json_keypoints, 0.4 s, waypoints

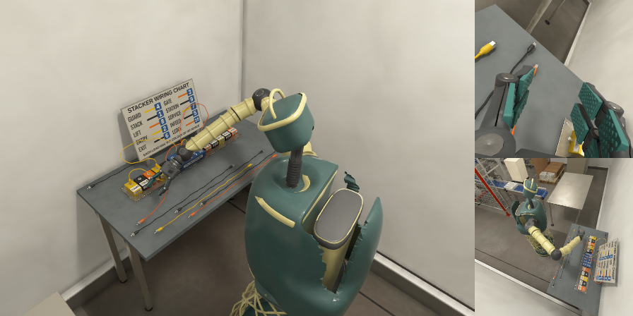R 761 4 991, 21 81 -55, 92 3 39, 60. Base. Camera -263 829 2212, 42 -65 -63, -83 -55 1
{"arm": {"points": [736.5, -93.0, 1057.2, 724.8, 3.0, 975.7, 798.2, 5.2, 1006.7]}, "base": [0.0, 0.0, 0.000]}

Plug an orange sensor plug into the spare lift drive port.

{"arm": {"points": [726.1, -26.0, 977.3, 702.9, 89.3, 930.9, 781.8, 77.3, 930.1]}}
